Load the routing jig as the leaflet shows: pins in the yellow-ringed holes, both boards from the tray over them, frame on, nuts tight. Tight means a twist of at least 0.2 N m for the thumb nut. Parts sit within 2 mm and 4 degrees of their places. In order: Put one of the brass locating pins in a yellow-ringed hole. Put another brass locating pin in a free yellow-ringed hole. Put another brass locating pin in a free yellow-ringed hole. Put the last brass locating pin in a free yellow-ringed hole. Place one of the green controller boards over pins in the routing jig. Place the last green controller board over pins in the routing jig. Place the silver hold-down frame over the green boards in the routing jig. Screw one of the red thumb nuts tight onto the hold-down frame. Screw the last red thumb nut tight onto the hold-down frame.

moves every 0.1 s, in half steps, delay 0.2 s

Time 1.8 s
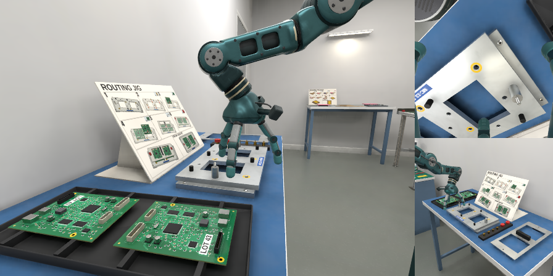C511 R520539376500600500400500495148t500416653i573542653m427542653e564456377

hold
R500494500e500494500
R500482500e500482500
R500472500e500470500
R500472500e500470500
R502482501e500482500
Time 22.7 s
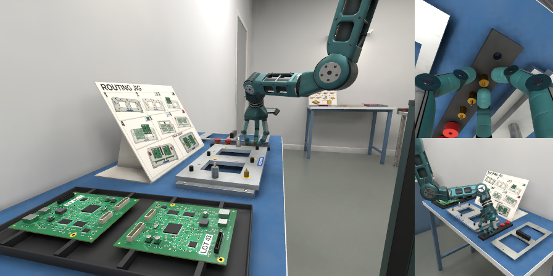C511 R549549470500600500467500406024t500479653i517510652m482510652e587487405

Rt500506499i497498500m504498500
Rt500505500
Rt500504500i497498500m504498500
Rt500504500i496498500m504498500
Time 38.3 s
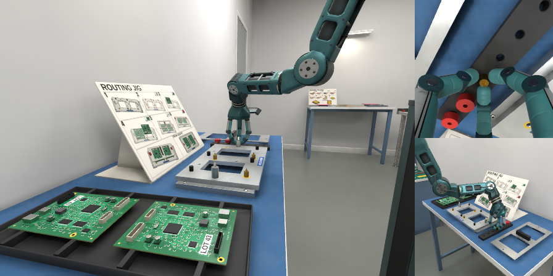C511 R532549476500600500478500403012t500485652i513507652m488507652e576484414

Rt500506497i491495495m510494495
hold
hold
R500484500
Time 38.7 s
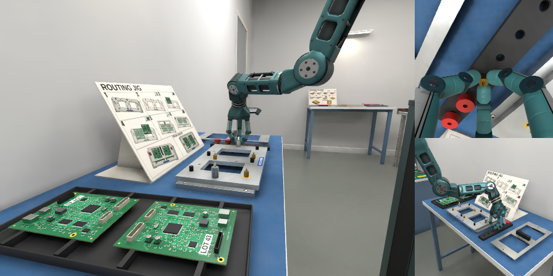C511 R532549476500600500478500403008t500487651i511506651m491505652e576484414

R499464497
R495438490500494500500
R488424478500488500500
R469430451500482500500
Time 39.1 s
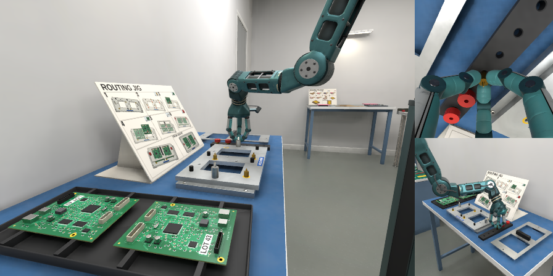C511 R532546476500600500478500403007t500487651i511506651m491505652e577484414

R452450426500476500500
R444480411498474499500
R446506412498476499500
R457532433498482499500
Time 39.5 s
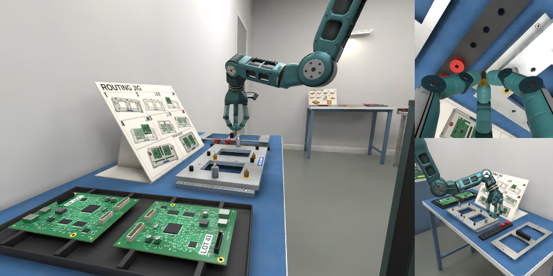C511 R525531464499600501492501400007t500487651i511506651m491505652e577485408

R471544456500486500500
R486546477
R496538491499496502500
R500522500
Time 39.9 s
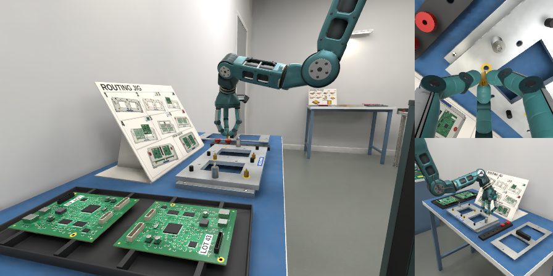C511 R517538451500600501505501400007t500487651i511506651m491505652e577485405

hold
hold
hold
R499504497
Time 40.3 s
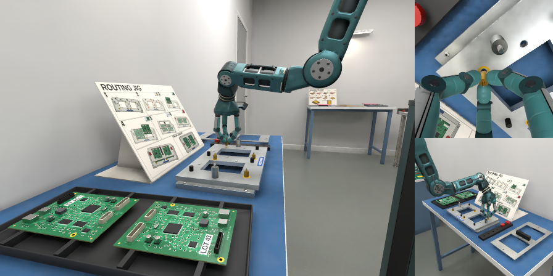C511 R517542451500600500505500400007t500487651i511506651m491505652e577485405

R499508497
R498512499
R500516500
R500516500
R500516500
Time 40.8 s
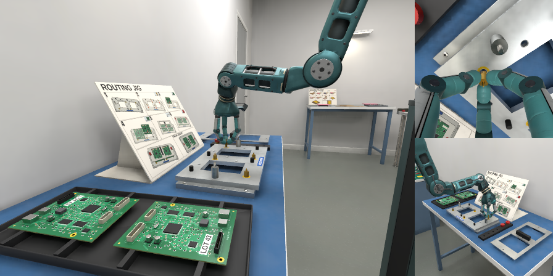C511 R516544451500600500505500400007t500487651i511506651m491505652e577485405

R500510500
hold
hold
Rt500503499i497498498m504498498
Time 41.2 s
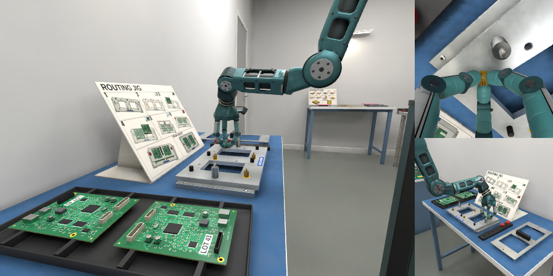C511 R516546451500600500505500400007t500487651i511506651m491505652e577485405

Rt500501500i499500500m501500500
Rt500499500i501500500m499500500
Rt500498500i501501500m499501500
Rt500497500i502501500m498501500
Rt500497500i503501500m498501500
Rt500496500i504502500m494503500
Ri504502500m494503500
hold
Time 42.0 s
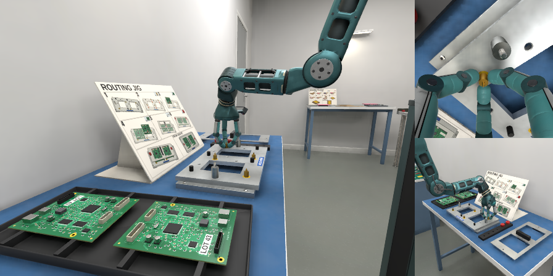C511 R516546451500600500505500400014t500483652i514508652m488507652e577485405

Rt500499501i502501501
R500492500
R500480500
R500466500
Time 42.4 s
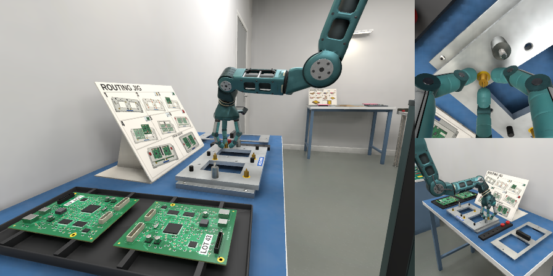C511 R517546451500600500505500400023t500480652i517510652m483510652e577485405

R500452500
R500448500
R500452500
R500466500
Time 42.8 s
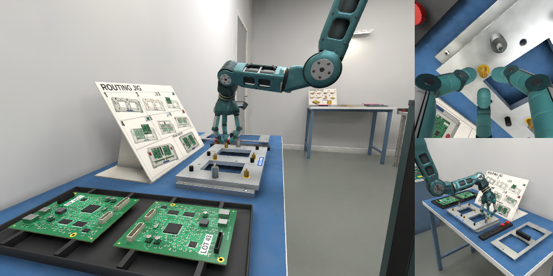C511 R516538451499600500505500400023t500480653i518510653m483510652e577485405

hold
hold
hold
Rt500495501i504502501m496503502
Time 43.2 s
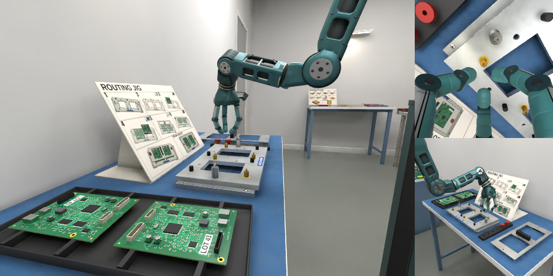C511 R517533451500600500505500400023t500480653i518510653m483510652e577485405

Rt500473505i523513505m476514505
Rt500443500i551530500m449530500
Rt500431489i565537488m435537488
Rt500445482i556532480m445532480
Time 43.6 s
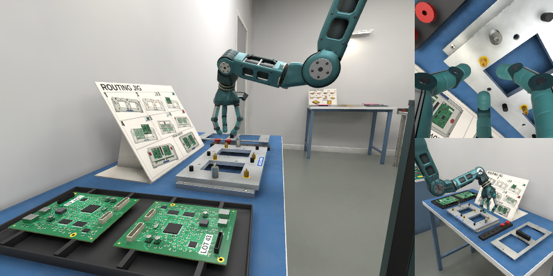C511 R517533451500600500505500400076t500452658i539523658m461523657e577485405

Rt500465482i533519482
hold
Rt500492494
Rt500496495
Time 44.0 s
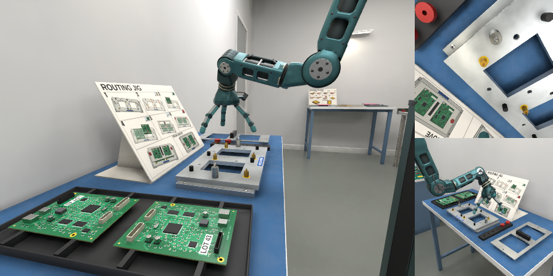C511 R516533451500600500505500400148t500397641i593554639m407554639e577485405

Rt500499498
hold
B499500505
B497500518
B493500536
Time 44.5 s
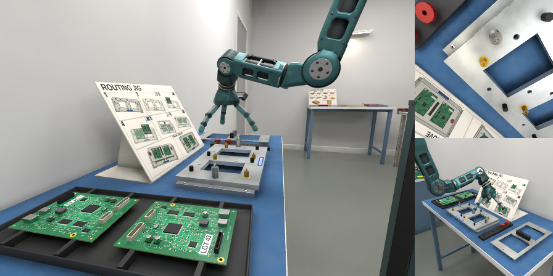C511 R516533451500600500505500400148t500392635i595555638m406554638e577485405

R499498497 B490500553
R500498496 B488499563
B488499565
R501500498 B488499559
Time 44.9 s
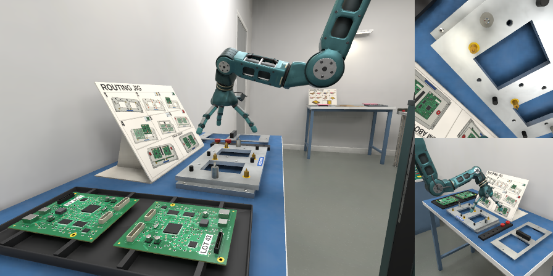C511 R513533438500600500516500401148t500391635i595555638m406554638e578485398

B491500547
B494500531
hold
R500500504
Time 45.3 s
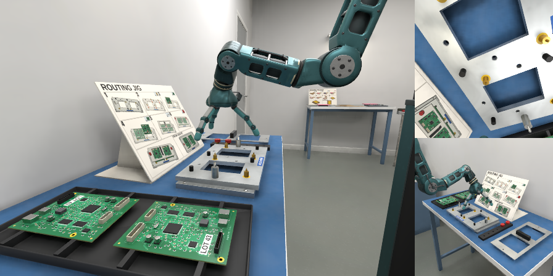C511 R510533420500600500532500405148t500391635i595555638m406554638e580485391

hold
hold
hold
hold
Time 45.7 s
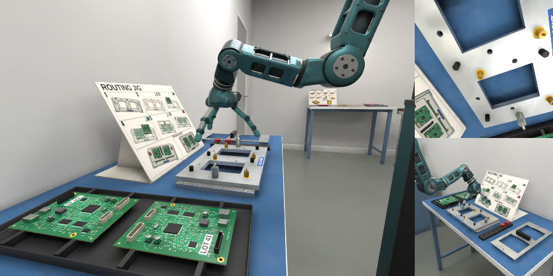C511 R510533419500600500533500406148t500391635i595555638m406554638e580485391

hold
hold
R494500482t500502502i499499500m501500500
R490500463500496500500t500508506i493496503m506496503
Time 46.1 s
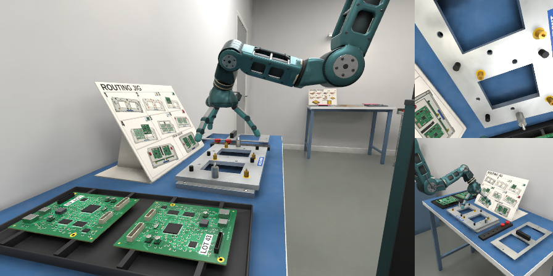C511 R510533419500600500533500405148t500391635i595555638m406554638e580485392

R483500440500488500500t500513510i489494507m511494507
R477500420500480500500t500511509i490494508m511494508
R470500399500470500500t500510508i490494508m510494508
R468502388500462500500t500508505i495497504m504498503
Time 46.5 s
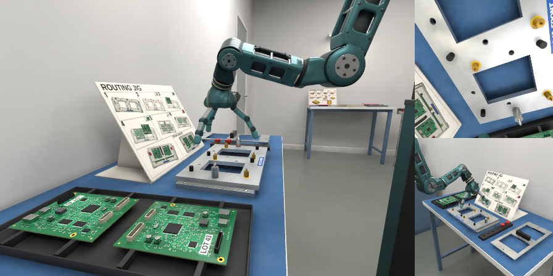C511 R508533410500600500538500407148t500401643i587550642m413550642e579485389

R467502383498458499500t500503502i494497504m505497504
R467500383498458499500t500502501
R467500383497460501500t500499499i497498502m503498502
R467500383499460502500t500505502i491495504m509495504
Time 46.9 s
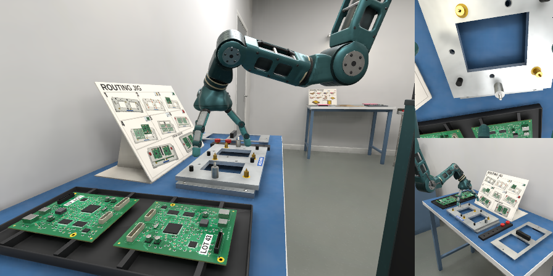C511 R502533390500600501558500419148t500410649i580546648m420546647e577484384

R467500383499460502500t500499500i498499501m502499501
R467500383498458499500t500504502i493496503m507496503
R468502384498458499500t500499500i504502498m497502499
R467502386497460501500
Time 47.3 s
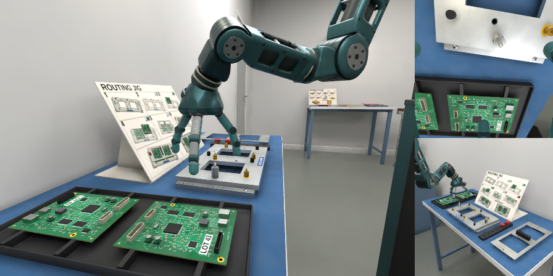C511 R494533363500600501581500442148t500411650i574543651m426543651e569480374

R470512392499464502500
R473522406499468502500m498501499
R481536432499476502500
R489544458497484501500
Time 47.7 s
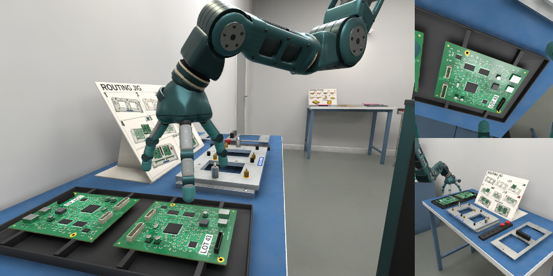C511 R488534342500600501593500464148t500411650i576544650m424544651e563476367

R494544482
R496534495
R497518501
R500506500500500500500
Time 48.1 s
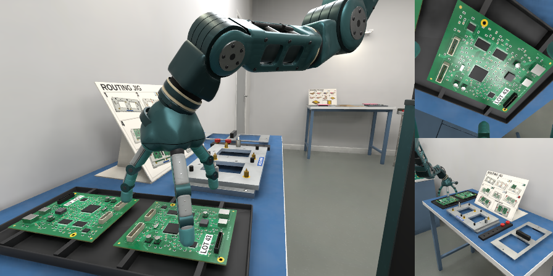C511 R486543331500600500597500476148t500410650i577544650m423544650e557470360

hold
hold
R501516503501500503500
R501532503
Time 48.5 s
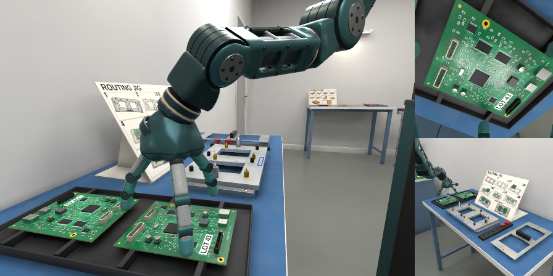C511 R486545331500600500597500476148t500410650i577544650m423544650e557470360

R501536503
R498526499
R501516498
R506508499
